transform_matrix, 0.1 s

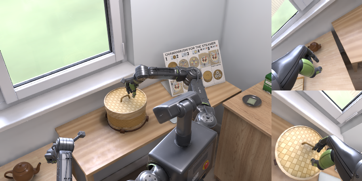R 521 -236 216, 0 1 -100, 93 -36 0, 29, tips 15 25 124, 24 69 126, 6 70 125, -10 41 66, -21 39 60. L 460 330 191, 0 0 -100, -100 1 0, 7, tips 15 -31 124, 15 -62 126, 7 -44 74, -10 -40 66, -21 -39 59. Base. Camera -427 759 1263, 54 -59 -60, -76 -65 -5
right matrix: 0.359 0.933 0.004 0.521 0.933 -0.359 0.011 -0.236 0.012 0.000 -1.000 0.216; gripper: 0.029; thumb: 0.015 0.025 0.124; index: 0.024 0.069 0.126; middle: 0.006 0.070 0.125; ring: -0.010 0.041 0.066; little: -0.021 0.039 0.060
left matrix: -0.006 -1.000 -0.001 0.460 -1.000 0.006 -0.004 0.330 0.004 0.001 -1.000 0.191; gripper: 0.007; thumb: 0.015 -0.031 0.124; index: 0.015 -0.062 0.126; middle: 0.007 -0.044 0.074; ring: -0.010 -0.040 0.066; little: -0.021 -0.039 0.059
base: 0.000 0.000 0.000

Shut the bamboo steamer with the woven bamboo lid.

right matrix: 0.123 0.992 0.001 0.469 0.992 -0.123 0.011 -0.247 0.011 0.000 -1.000 0.213; gripper: 0.030
left matrix: -0.006 -1.000 -0.001 0.459 -1.000 0.006 -0.002 0.329 0.002 0.001 -1.000 0.191; index: 0.015 -0.062 0.125; ring: -0.010 -0.040 0.065; little: -0.022 -0.039 0.059
